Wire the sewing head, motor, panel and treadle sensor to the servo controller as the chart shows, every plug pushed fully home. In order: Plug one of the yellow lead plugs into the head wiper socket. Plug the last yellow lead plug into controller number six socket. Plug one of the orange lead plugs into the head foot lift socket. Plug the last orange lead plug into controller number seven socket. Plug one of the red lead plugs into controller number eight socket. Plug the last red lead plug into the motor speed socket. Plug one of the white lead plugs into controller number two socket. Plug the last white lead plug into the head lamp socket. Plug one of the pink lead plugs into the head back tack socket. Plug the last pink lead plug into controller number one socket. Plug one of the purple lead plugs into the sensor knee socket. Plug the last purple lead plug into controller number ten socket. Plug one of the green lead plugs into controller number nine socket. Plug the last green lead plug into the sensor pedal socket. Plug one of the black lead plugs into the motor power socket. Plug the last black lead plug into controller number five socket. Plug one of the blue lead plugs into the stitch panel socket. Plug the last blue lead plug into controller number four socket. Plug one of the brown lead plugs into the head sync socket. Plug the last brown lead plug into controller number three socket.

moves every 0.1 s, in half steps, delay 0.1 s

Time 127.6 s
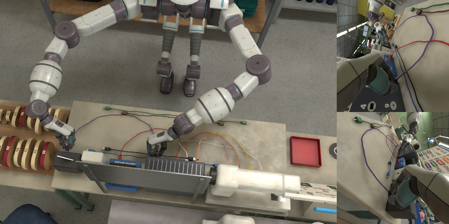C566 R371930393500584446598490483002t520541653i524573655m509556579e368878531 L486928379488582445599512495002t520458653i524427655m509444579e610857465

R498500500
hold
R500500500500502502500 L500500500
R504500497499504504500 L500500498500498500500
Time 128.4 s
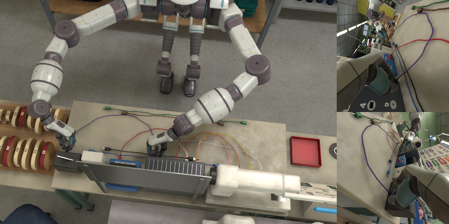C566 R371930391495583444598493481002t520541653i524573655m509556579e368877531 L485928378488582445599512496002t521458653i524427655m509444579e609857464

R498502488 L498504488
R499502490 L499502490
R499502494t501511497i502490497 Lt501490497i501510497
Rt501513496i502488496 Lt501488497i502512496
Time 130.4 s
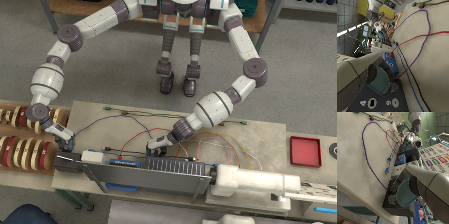C566 R371930388496583444598493482002t521542653i525572654m509556579e372879525 L485928374488582444599512495002t522458653i525428654m509444579e607862463

Rt500499500i500501500 L500500500t500501500i501500500e504488503
Li501499500
hold
R502498500t500500499i499501500 L500498500t501501500i500500499
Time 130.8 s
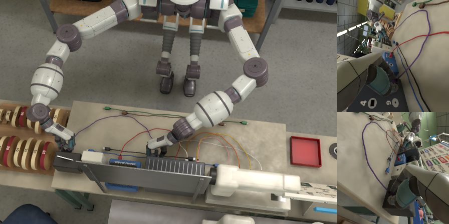C566 R371931387496583444598493482005t521539653i524573655m509556579e371879526 L485928374488582445599512495004t522459653i526425655m509444579e608861463

R501486510t500499500i499502500 L501486510t501502500i500499500
R503468522500502500500e482478529 L507468521500498500500t500503500
R507448539500504500500e470468550 L519448538500496500500t500502500i499499500
R513434555500508500500i500502500m500498504e461468572 L531438550500492500500i499499500m500501505
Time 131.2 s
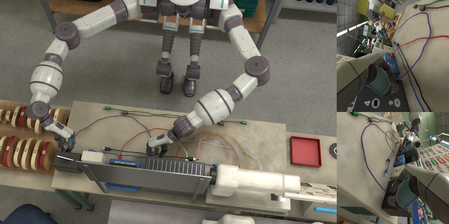C566 R372925391495583445598493480007t521538653i524575655m509556579e367875532 L487923378488582444599512497007t522462653i526424655m509444579e611855465

R520434562500516500500i500503500m500497506e457468588 L550440558500484500500t499500500i498498500m500500507
R529442565500522500500m500499509e460470592 L566450560502476498500m500500507e562430544
R536456560500528500500e466472591 L580462554502470498500m500500505e576462544
R542470555500532498500m500500504e471478585 L591480547502466500500m500499504
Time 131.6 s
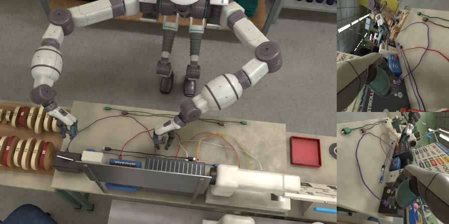C566 R376913404485583446594494465007t521538653i524578655m509554588e359868550 L500912390497582443599511512008t521462653i524422655m509445586e623841474

R545482549498536498500m500500503 L594486542500464500500m500500503
R541488549498536498500m500500503 L594492542500462500500m500500503
R542492547500536498500 L592492540500462498500
R542494545500536498500m499501502 L594496538502462498500m500500502e557506537
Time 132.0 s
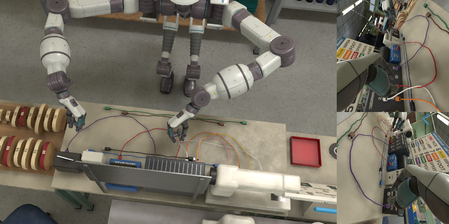C566 R385910414472582450582493443007t521538653i524578655m509554591e355865564 L520910399511582444592512536008t521462653i524422655m509445590e640842482

R544496543500536500500 L594498538502462498500m500500502e557518535
R540498543500536500500 L594500538502460498500m500501502e559534533
R542498541500538500500m500500501 L596500536502460498500e551530532
R542502541498538500500 L595500534502460498500e545512534
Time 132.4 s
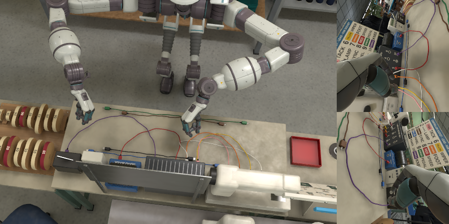C566 R394909425459582460561492421007t521538653i524578655m508554593e354864570 L542909408528582450577512563008t521462653i524422655m509445593e652847490

R539498539498538500500 L593500534502462498500e543506537
R540500541498538500500 L594504536501462496500e539504535
R541504539500538500500 L596506536501462496500e537512533
R541506539500538500500 L595508534502460498500e540534531
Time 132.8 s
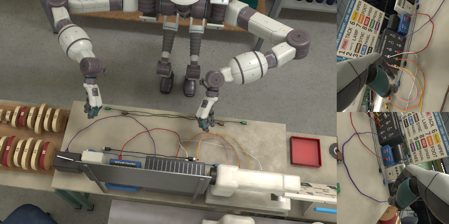C566 R401910433451582470541491409007t521538653i524578655m508554593e354863569 L559909415539582458561512578008t521462653i524422655m509445593e661849498

R539510537500538500500 L597514534502460498500
R541516539500538500500 L599520535501460496500
R539520539500538500500 L597522536501462496500
R539528539500538502500e519482443 L596526536501462496500e533520534
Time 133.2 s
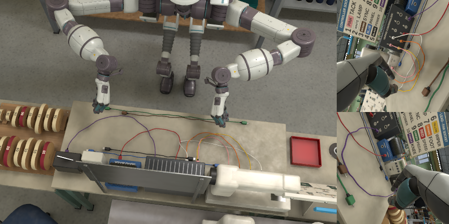C566 R410913442445582484513489401007t521538653i524578655m508554593e356862561 L582913423549582471535512593008t521462653i524422655m509445593e670856506

R539538537502536502500e522482437 L595536534502462498500e527518533
R537546535502534502500e524488434 L591546530502464498500e529524533
R532554530502530502500 L578552526504470497500e524524527
R525556525502524502500 L563554522504478497500
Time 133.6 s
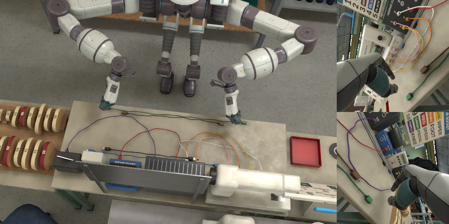C566 R417922450442581496491489401007t521538653i524578655m508554593e360860550 L600922430555582484513511599008t521462653i524422655m509445593e676861513

R516550518502516500500 L544548514501484496500
R510538511502510500500 L528538510502490498500
R505522505 L513520506
hold
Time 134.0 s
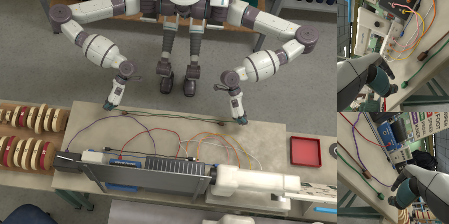C566 R419929452442582500485489402007t521538653i524578655m508554593e362862544 L605928432556582487507510599008t521462653i524422655m509445593e678865516

hold
hold
hold
R502518500e503500494 L498518500
R504536501e501506492 L498536502
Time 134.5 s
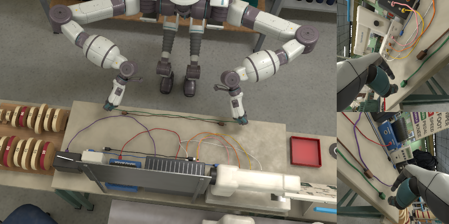C566 R419930452442581500485490402007t521538653i524578655m508554593e362862544 L605929432556582488507510599008t521462653i524422655m509445593e678865515

R502544502e503512490 L500544500
R500538502 L500540500
R500528500 L500528500
R502518500 L500520502
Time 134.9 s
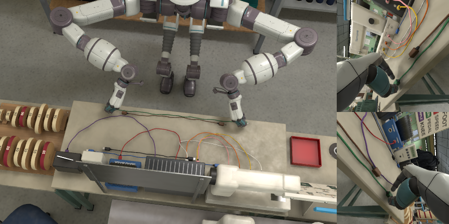C566 R419937453442581501485490402007t521538653i524578655m508554593e363865542 L605937432556582488507510599008t521462653i524422655m509445593e677867514

R500510500
Rt501499500 L500504500t501501500
Rt502499500
Rt503498501
Rt502500501 Lt502500501i500502500
Rt502503501i500496500 Lt501497501i500505500
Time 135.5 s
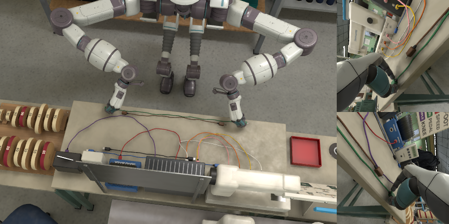C566 R419938453442581501485490402007t520539653i524578655m508554593e363865542 L605938432556582488507510599007t520461653i524422655m509445593e677868514

Rt502504500
Rt502505500i500496500 Lt501495500i500505500
Rt502506500i501496500 Lt501498499i500502499
Rt502502500i500499500 Lt502494498i501505498m500500499
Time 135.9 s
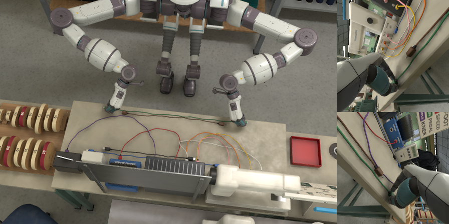C566 R419938453442581501485490402003t519541653i524575655m508554593e363865542 L604938432556582488507510599003t520459654i524426655m509445593e677868514

Rt503505498i501495498m500500498 Lt502491497i501508497m500501496
Rt503508497i501492497m500499496 Lt503490497i502509497
Rt503509497i501492497 Lm500500496
R502496500t503510498m500500496 L498494498m500500496
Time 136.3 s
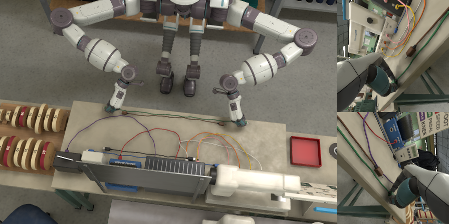C566 R419938453442581501485490402001t519542653i524573654m508553590e363865542 L605938432556582488507510599001t520458653i525427654m509446589e677868514

R504484499m500500496 L496482499i501508498m500500496
R506468499t502508498i501494498m500500496e502496500 L494466499t502493498i500507498m500500496e498484500
R508458499t502504499i501496499m500500496e504480497 L492458501t501496499i500504499m500500496e496482501
R506470501t501503499i500497499m500500496 L492470503t501497500i500504499e498488498
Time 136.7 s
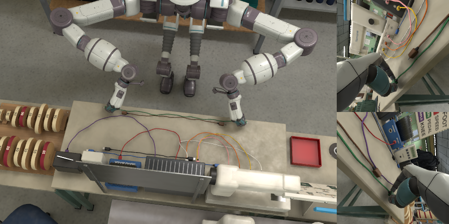C566 R420934452442581501485490402001t520542653i524574654m508554586e363864542 L604933432556582488507510599002t521458653i524427655m509446584e677866514

Rm500501498 Lm500499499e498494498
Rt501504499 L500500500
R500502498 Lt501495499m500500501
hold
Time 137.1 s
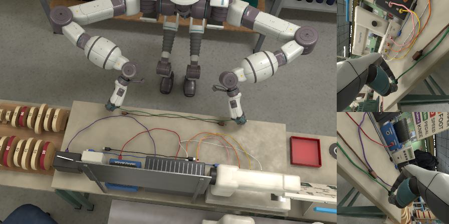C566 R421931452442581501485490402002t521542653i524574654m508555583e363862542 L603931432556582488507510599003t521459653i524426655m509445582e677865514

Rm500500501 L500500500
hold
R498494500500498500500t501506499i501494499 L494492501500504498500t501494498i501506498
R496480499500492500500m500501498 L482474500500508498500t501493498m500499499
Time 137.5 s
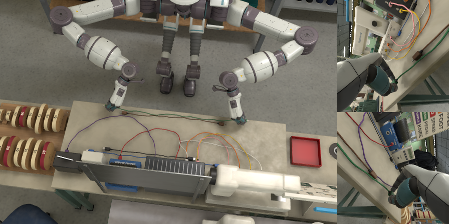C566 R421931452442581500485490402002t521542653i524574654m509555584e363862542 L603930432557581487508510599002t521459653i524426655m509446583e677865514

R490466497500484500500t501506498m500501497 L462456501500514500500t501493498i501507498m500499498
R483456496500476500500t501507498i501493498 L441442500500524500500m500499497
R479456491500470500500m500500498e474492566 L425440496500530500500e482470482
R476460485502466500500t501509498i501491498m500500498 L418448491500534500500t501492498i501507498m500500498e477468477
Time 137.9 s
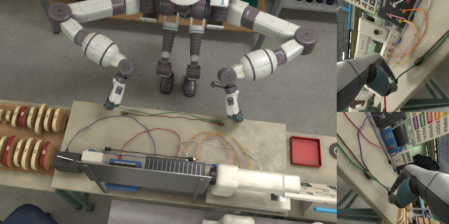C566 R419924451442581493498490401002t521542653i524574655m509556581e359861552 L594921432555581480520510597003t521458653i524427655m509445581e675861511

R473470479502462500500t501510497i501490497 L415460485502538500500t501490498i501509498e479474477
R473480477502462500500t501512496i502488496 L417472483502538500500t501489497i502510497e483482478
R475482475500462500500t501514496i502487496 L417478481502538502500t501488496i502512496e479482477
R475488475500462498500t502515495i502486495 L419484480500538502500t501487496i502514495e477484477
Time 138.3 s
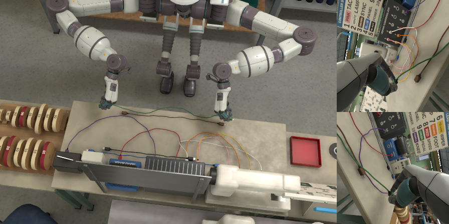C566 R414918446445581480523492403002t520542653i524573655m509556579e355863565 L576913429549581467545509589002t521458653i524427655m509445579e670855506

R472492473500462498500 L420490478500538502500t502485495i502515495
R470494472500462500500 L420494476500538502500
R472494469500460500500m500500499 L420496474502538502500
R473494467500460498500 L420496472502540500500e474490473
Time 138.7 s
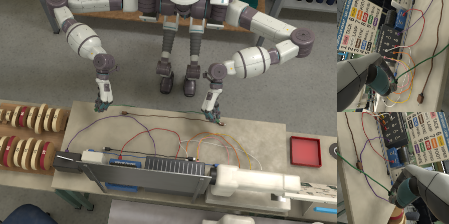C566 R408916439453581465552493415001t520543653i524573655m509556579e353866573 L557911423537581455569508572001t520457653i524427655m509445579e664854500

R472496467502462498500e496516517 L419496470500540500500e474490473
R471496465502462500500 L419498470500538502500e470488472
R471498462502462500500 L421500466500538502500
R470496458500462498500 L420502462502538502500
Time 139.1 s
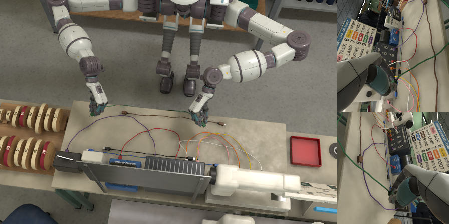C566 R403915433463582456570494429001t520543653i524573655m509556578e353867575 L541910418526581448584507553001t520457653i524427655m509445579e657851493

R470498456500462498500 L420502460502540502500
R470500454500462500500 L418504456500540502500e451490462
R469500448502462500500 L419508450500538502500
R468498442502462500500 L418510444500538502500
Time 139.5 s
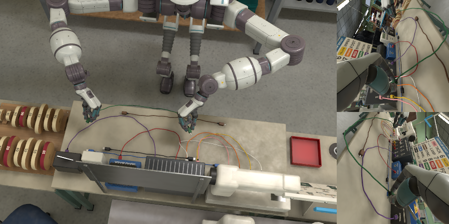C566 R398915423476582448587494451001t520543653i524573655m509556578e354867568 L524910409511582443596507528001t520457653i524427655m509445579e647848485

R469502433500464500500 L419512438502538502500
R470506427500466502500e523502414 L420514430502536502500
R474508423500470502500e530502407 L428514425500530502500
R478508424500476500500e533504411 L442516425500524502500
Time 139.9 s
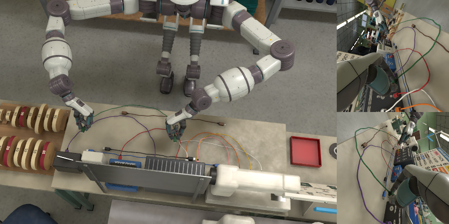C566 R392915409490582444596494474001t520543653i524573655m509556578e359868551 L506912396496583444600507503001t520457653i524427655m509445579e631849475

R483510434500484500500 L459514433500516502500
R489508449 L475514449500510500500
R494500467498498502500t503512497i502488496 L485504466
R496500488t502508498i501493498
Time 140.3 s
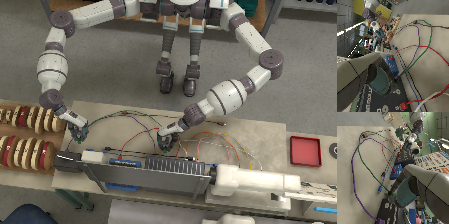C566 R389917396496583444599494484001t520543653i524573655m509556578e364869538 L498915384490583445599507492001t520457653i524427655m509445579e623856469

R498498498t502506499i501495498 L500500498t502488497i502513496m500499499
Lt502492498i501508497
Ri501494498 Lt502494499i501507498
Li501506498
